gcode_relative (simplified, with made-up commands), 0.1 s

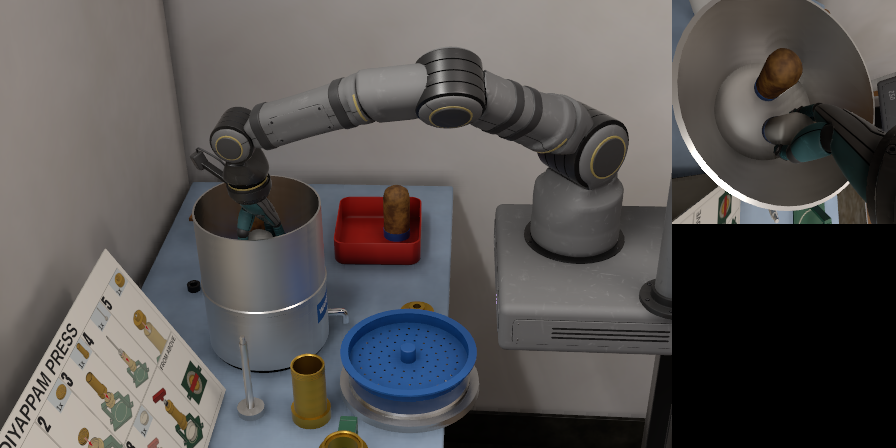R 558 69 938, 34 35 -87, -61 -63 -49, 53, tips 10 37 103, 19 103 97, 3 101 104. Base. Camera 237 1311 1780, 12 -84 -53, -99 -11 -5

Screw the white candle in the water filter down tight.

G91 G1 X0.0 Y0.0 Z0.0 A0.0 B0.0 C0.0 S37.4
